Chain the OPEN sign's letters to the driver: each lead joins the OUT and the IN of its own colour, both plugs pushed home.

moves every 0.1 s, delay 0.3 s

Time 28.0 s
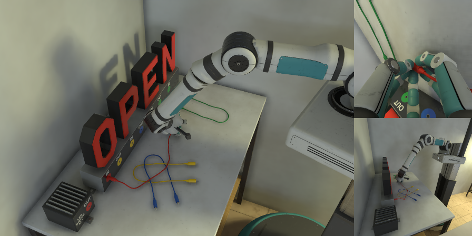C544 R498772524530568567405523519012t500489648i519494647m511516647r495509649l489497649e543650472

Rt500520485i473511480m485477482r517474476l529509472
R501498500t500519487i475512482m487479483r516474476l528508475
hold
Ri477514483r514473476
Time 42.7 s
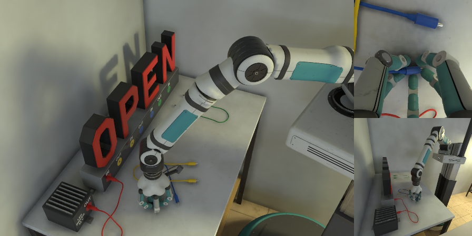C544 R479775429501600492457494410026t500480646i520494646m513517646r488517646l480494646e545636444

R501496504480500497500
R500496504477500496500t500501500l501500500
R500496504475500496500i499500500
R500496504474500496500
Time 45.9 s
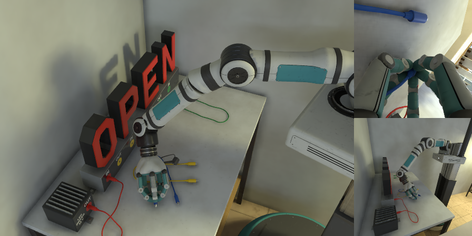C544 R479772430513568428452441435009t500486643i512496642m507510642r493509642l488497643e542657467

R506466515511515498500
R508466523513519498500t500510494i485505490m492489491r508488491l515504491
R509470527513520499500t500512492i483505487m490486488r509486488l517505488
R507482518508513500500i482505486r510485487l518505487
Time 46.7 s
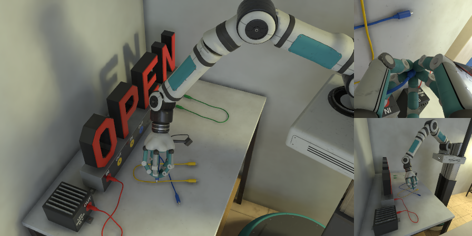C544 R481752442492583446428457445008t500487643i511496642m507509642r494509641l488497642e550620468

Ri489503493r505491494
R504494509504506500500t500507496
R507486526510517500500
R511482537516523500500t500508495i488504492m494492493r506490492l512503493
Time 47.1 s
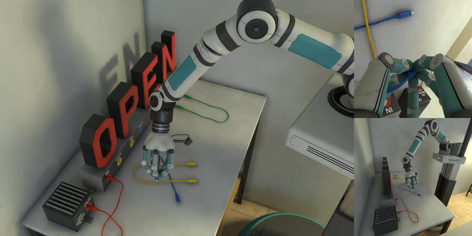C544 R481752442492584446428458445008t500486643i512496642m507509642r494509641l488497642e550620468

R512485539519523499500
R510489536519521500500t500511493i484505489m492488491r508487489l515504490
R508493532517519503500t500513492i481506487m490486489r509485488l518505488
R508495530515518505500
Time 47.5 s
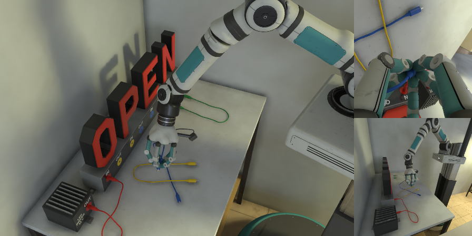C544 R483748452482590461417465456008t500486643i512496642m507509642r494509642l488497642e556610468

R508496530511518508500i482506487
R508498530509519512500
R509500528507516513500
R508500522504512512500
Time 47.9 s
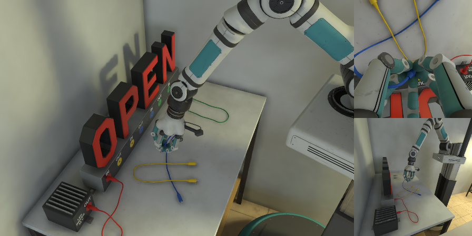C544 R486745468471595491408470475008t500487643i511496642m507509642r494509641l488497642e562601466

R508502520503510510500t500508495i487504491m494491493r506489492l512503493
R508502524500512512500t500507496i489503493m496493495r505491494l510502495
R508503528496515515500
R508504531492516517500r505491493
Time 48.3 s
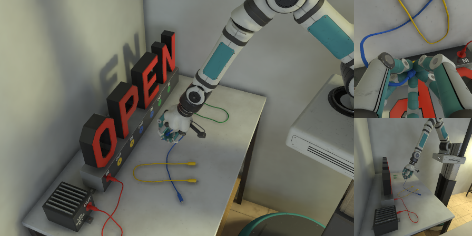C544 R488744480455589509411455493007t500487643i511496642m506509642r494509641l488497642e565598467

R508505535487517519500t500509495i486504491m494491493r507489491l513504492
R509508538485517521500t500508495i488504492m495492494r506490492l512503493
R509511539487518522500t500510494i485505490m493490492r508488490l514504491
R507513538489518521500t500512493i483505488m492488490r509486488l517505489
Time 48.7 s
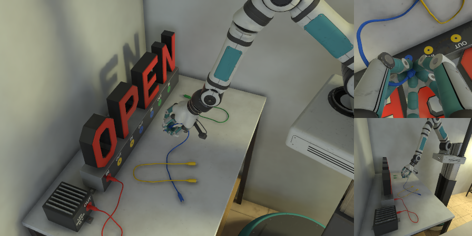C544 R490745492440578516423438515008t500486643i512496642m507509642r493509642l488496643e564601474

R505516536491518521500t500513492i481505486m491487489r510485487l518505488
R504519533493516521500
R502522529494514520500
R501523523495512518500
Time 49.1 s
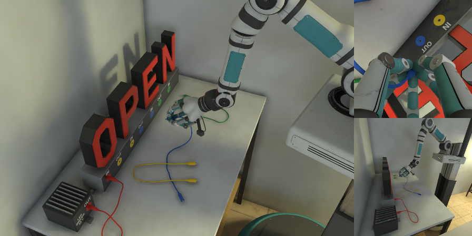C544 R493750509422560520454424546008t500487643i511496642m507509642r494509641l488497643e561612488

R499524515496509516500
R498519509497506512500t500514491i481506487m489485487r511485488l520506486
R500509504498503506500t500512493i483506489m490487489r509487490l518505488
Rt500508495i488504493m493491493r506491494l513503492
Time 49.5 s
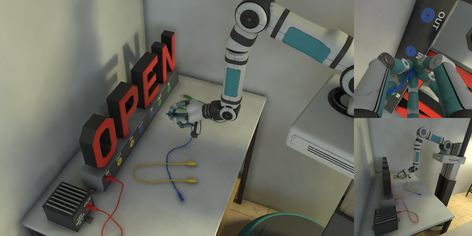C544 R493759523414538533489421561008t500487643i511496642m507509642r494509641l488497643e555634498

hold
R501499500
R496502502
R486507506
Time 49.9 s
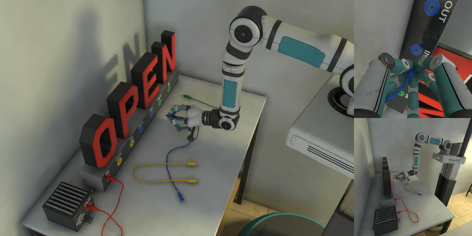C544 R492764525412529537501423564008t500487643i512496642m507509642r494509642l488497643e554644499

R480509509500499499500
R480508509t500510495i486504491m492489492r507489492l514504491
R483504508t500512493i484505489m491487490r509487490l517505489
R487501506t500511494i485505490m491488491r508488491l516504490
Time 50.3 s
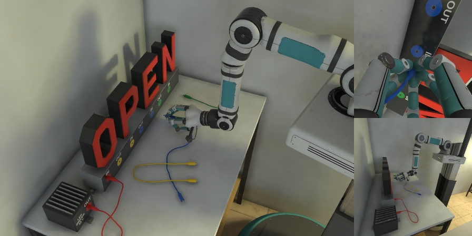C544 R489766526412529537501423564008t500487643i512496643m507509642r494509642l488497643e553646499

R490499504t500509495i487504492m493490493r506490493l513503492
R493499503
R495499503r507490493
R496499503
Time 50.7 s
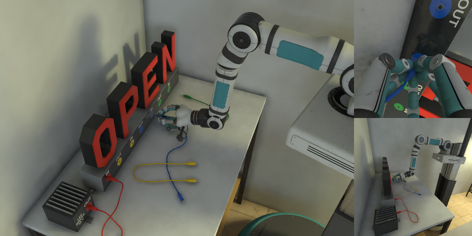C544 R481768530412530536500423564008t500487643i512496642m507509642r494509642l488497643e553649499

R496498502
R496499502t500512493i484505490m491488490r508488491l516504489
R495499503t500513492i482506488m489486488r510486489l519505487
R493499504t500515491i480507486m488484486r511484487l521506485
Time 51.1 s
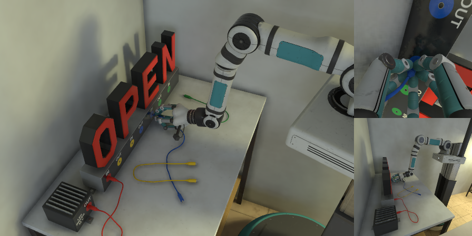C544 R478768531412530536500423564008t500487644i512496643m507509643r494509642l488497643e552650498

R491499504
R488499506
R487499506
hold
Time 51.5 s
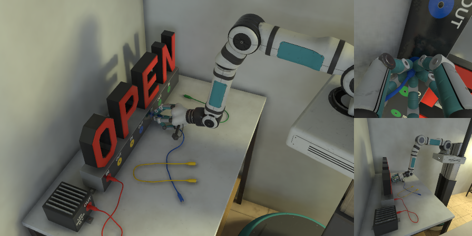C544 R477768531412530536500423564007t500487644i511496642m507509642r494508642l488497643e552650498

hold
R496499502
R500499500
R501499500
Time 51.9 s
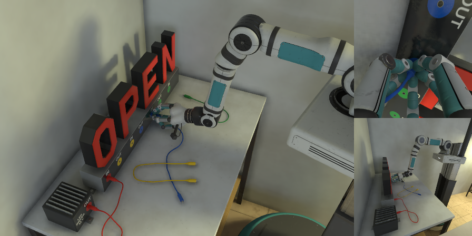C544 R475768532412530536499423564007t500487644i511496642m506509642r494508641l488497643e552651498

R501499500500500499500t500512493i485505490m491488491r509488491l516504490
R501499500t500504498i495502497m497496497r503496497l506501497
R501499500500500500500t500499500i500499500m500500499r500499500l500499500
Rm501500500r499500500
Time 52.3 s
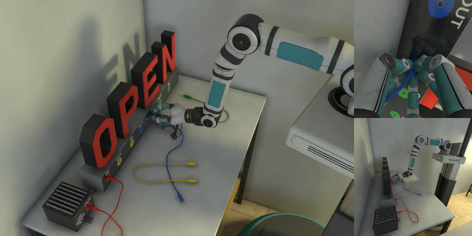C544 R476768532412530536500423564007t500487644i511496642m506509642r494508642l488497643e552650498

Rt500499499i500500499m500500499l500500499
Ri500500499m500501499r499500499l499500499
Rt500497500i502499500m502502500r498502500l498499500
Rt500493501i507498501m505507502r495506501l493497501
Rt500492502i511497503m506509504r493510503l492497502
Ri508498503r495508503l493497502
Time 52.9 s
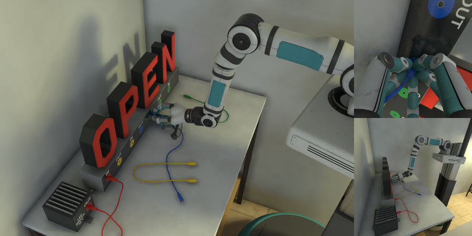C544 R476768532412531536499423564011t500485644i513496643m507510642r493510642l486497643e552650498

R502499500t500497501l495498502
R504499499t500498501i502499502m502502502r499502502
R508498498
R513497495r499501501
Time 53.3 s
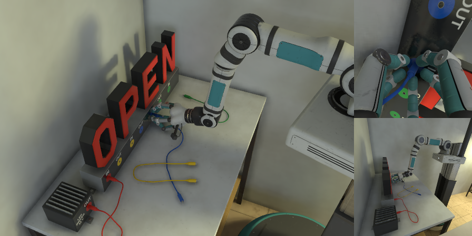C544 R476768532412531536499423564029t500477646i522493645m513518645r487518645l479494645e552650498

R517495493
R518487493
R518479492499500499500
R514476489496501493500
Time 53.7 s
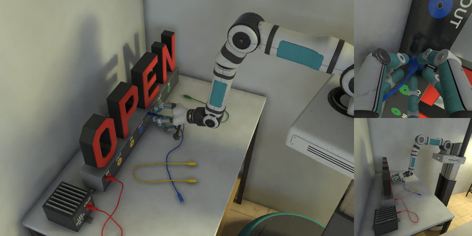C544 R479768531412531536499423564034t500475646i524492647m515520647r485520646l476493646e552649498

R511477484492501487500
R512480478489502483500
R515484474488503480500
R516488471487503479500
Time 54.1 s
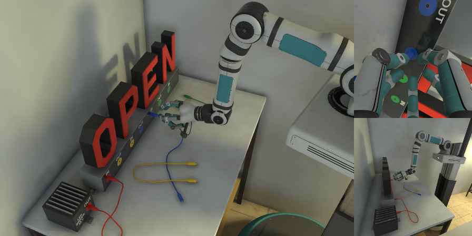C544 R486761527414536536496425566034t500475646i524492647m515520647r485520647l476493646e554637497

R517491469485503478500
R518493467484503477500
R518495466484504477500t500502500i498501500m499498500r501499500l501500501
R518497466485504477500i497501499m498497499r502498499l502500500
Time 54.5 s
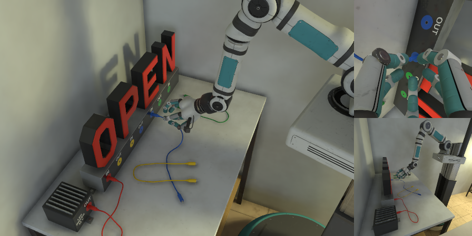C544 R492755515429564529479441578034t500475646i524492647m515520647r485520647l476493646e558615488

R517499467487504478500t500508496i488504494m492489494r508490494l511503495
R514500472490503481500t500501500i499500500m499499500r501499500l502500500
R511501479494502485500t500505498i493502497m495494497r504494497l508503497
R510501482496502487500t500497502i505499503m503505503r497504503l496499503
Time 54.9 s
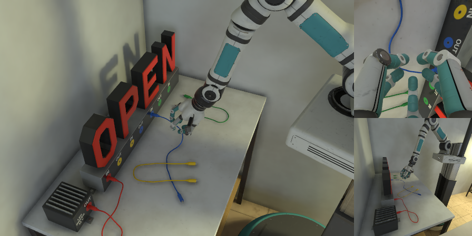C544 R501754500457589515468470590032t500476647i522493647m514519647r486520646l477493647e564603479

R511502479496503485500i504499502m503504502
R512503476496503483500
R512504476496502484500
R512505478497502486500l499500500
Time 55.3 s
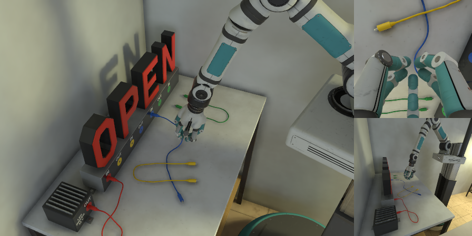C544 R506754489481598506467488594020t500481645i517494644m510514645r490515644l483495645e563602474

R509504486498501491500
hold
hold
hold
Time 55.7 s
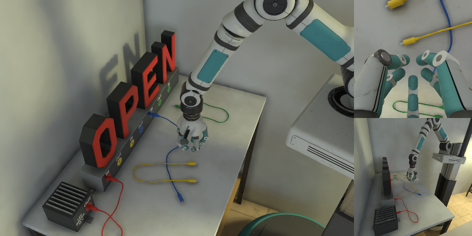C544 R512756479505600501469500595029t500478646i521493647m513518647r487518646l479493647e559605469

R501499500
hold
R501500499
R501500500
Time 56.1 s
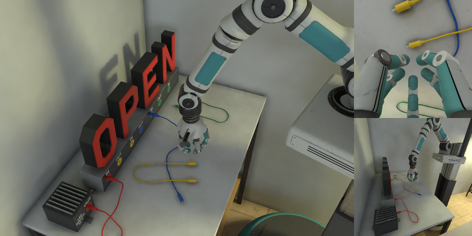C544 R513757477508600500470502595029t500477647i521493647m513518647r487518646l479493647e559606469

hold
hold
R500512495
R499525490
R499529491499499500500
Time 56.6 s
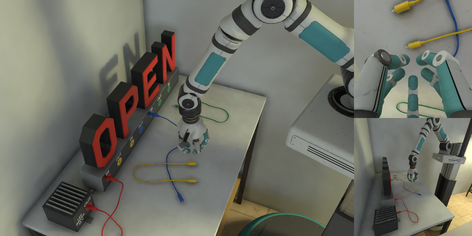C544 R513757477508600500470502595029t500477647i521493647m513518647r487518646l479493647e559606469

R499526494
R501520497
R502514499
R502508500
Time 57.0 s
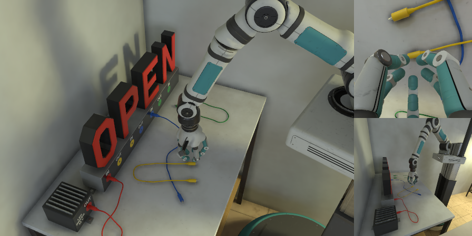C544 R512766474508600500469503595029t500477647i521493647m513518647r487518646l478493647e554613468

R502505500
R503504500
R503504501t500502500i499500500m499499500r501499500
Rt500502499i497501499m498497499r502497499l504501499
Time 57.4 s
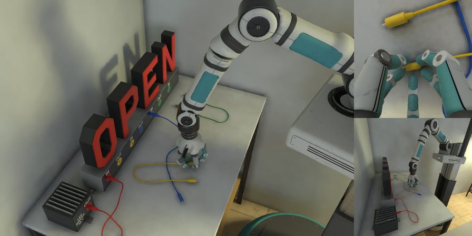C544 R512774473508600500469503595029t500477647i521493647m513518647r487518646l478493647e551619468

Rm498497499
R502499500t500500501i500501500m500500501r500499500l501500500
R502499500500500499500t500500501i501500501m501501501
R500497500500500492500r499501501
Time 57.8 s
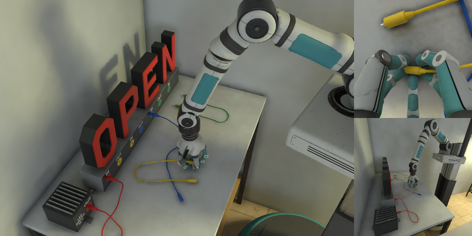C544 R512775474508600500469503595027t500479646i520493646m513517646r487517646l479493647e550620468

R498496500500500484500
R497496500500500480500
R498496500500500479500
R499496500500500479500
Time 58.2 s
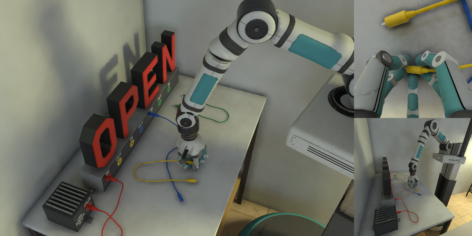C544 R513775473513599500469505595026t500479647i520494647m513517647r488516646l480494646e550622468

R499497500500500479500
R499497500500500480500
R499497500500500482500
R500498500500500488500
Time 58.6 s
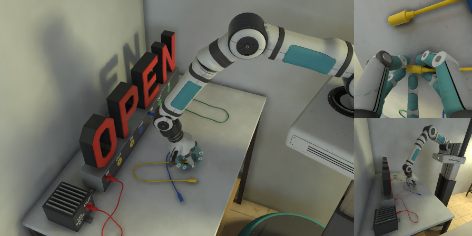C544 R512773473543590500472514595026t500479647i521494647m513517647r487517647l480493647e545634467

hold
hold
hold
hold
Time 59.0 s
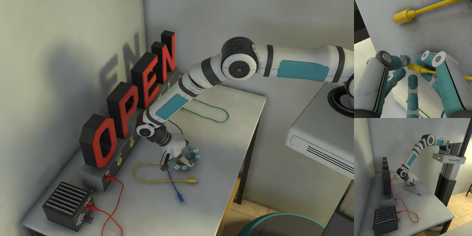C544 R511772473565576500476520595026t500479647i521494647m513517647r487517647l480493647e542652466

Rt500502500i497501500m498498500r501499500l501501500
R501498500t500503498i495501498m497496498r503497498l504501498
Rt500508496i489503494m493491494r507491495l510503495
Rt500513493i482506489m489484489r511485489l518506490
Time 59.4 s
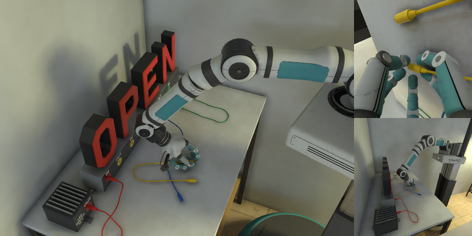C544 R512772473565576500476521595026t500479647i521494647m513517647r487517647l480493647e542652466

Rt500517490i476509483m486479483r514480484l523508484
Rt500511493i483507488m490485488r510486488l517506488
Rt500507496i488505492m493490493r507491493l511504493
R502498500m494490493
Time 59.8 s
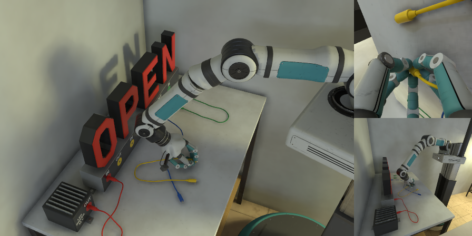C544 R511772473565576500476521595010t500487643i512495643m507511643r493510643l488496643e542652466

R502496500500499501500
R501490500498496504500
R501484500496492507500
R499480501495488509500
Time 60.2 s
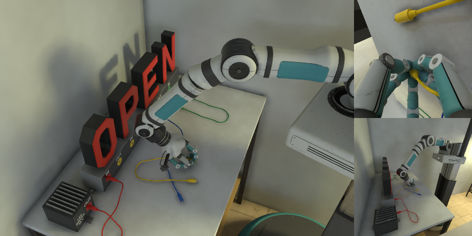C544 R512772473565576500476521595008t500488643i512495643m506510643r493509642l488496643e542652466

R498480501494486510500
R496482501493483512500
R495483502493480513500
R494485503494478514500
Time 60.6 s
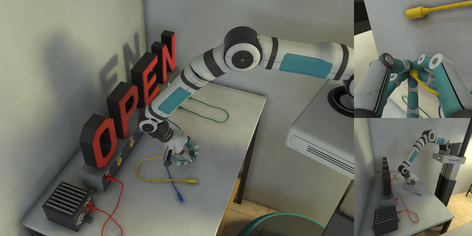C544 R511766474558582503464522590008t500488643i512495643m506510643r493509642l488496643e544640465

R493487503495477515500
R491488502496475515500
R491490502497474514500
R491492503497474514500
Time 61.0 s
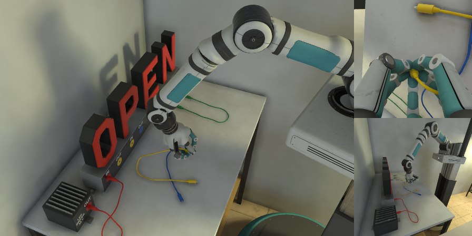C544 R508760475539592508435521573008t500488643i512495643m506510643r493509642l488496643e549624464

R490494504496475515500
R490495504494477515500
R490496504492478515500t500509494i485506490m492488491r509489491l514505490
R491497504494480516500t500511493i483507488m491485489r510487489l517505488
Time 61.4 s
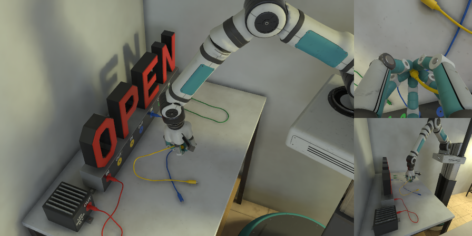C544 R502756476513598513409507540008t500488643i512495643m506510643r493509642l488496643e554612463

R492499503499481516500t500513492i480507486m489483487r512485487l519506486
R493499503504481516500
R493499502507482516500i481507486
R494500501508485513500
